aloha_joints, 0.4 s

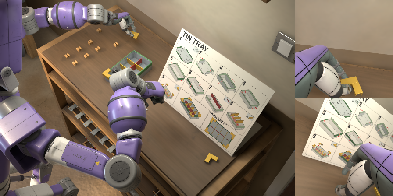R joints 124 72 -75 125 -115 90 -112, 497 -288 148, 0 0 -100, 95 -31 0, 15, tips 15 26 125, 15 68 125, 6 43 74, -10 40 66. L joints 115 31 -79 78 49 -59 92, 732 89 92, 25 -46 -85, -89 -46 -1, 5, tips 15 -31 124, 16 -58 126, 7 -44 67, -10 -42 59. Torso joints 329. Base. Camera -17 -835 1184, 40 44 -80, 73 -68 -1
[2.001, 0.537, -1.378, 1.354, 0.851, -1.028, 1.608, 0.05, 0.015, -0.031, 0.124, 0.016, -0.058, 0.126, 0.007, -0.044, 0.067, -0.010, -0.042, 0.059, 2.167, 1.256, -1.306, 2.182, -2.009, 1.572, -1.951, 0.15, 0.015, 0.026, 0.125, 0.015, 0.068, 0.125, 0.006, 0.043, 0.074, -0.010, 0.040, 0.066, 0.329, 0.000, 0.000, 0.000]

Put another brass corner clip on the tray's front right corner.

[2.006, 0.411, -1.382, 1.345, 0.934, -0.960, 1.457, 0.00, 0.015, -0.037, 0.123, 0.017, -0.053, 0.125, 0.007, -0.044, 0.067, -0.010, -0.041, 0.060, 2.170, 1.256, -1.304, 2.181, -2.006, 1.574, -1.952, 0.15, 0.015, 0.026, 0.125, 0.015, 0.068, 0.125, 0.006, 0.043, 0.074, -0.010, 0.040, 0.066, 0.328, 0.000, 0.000, 0.000]
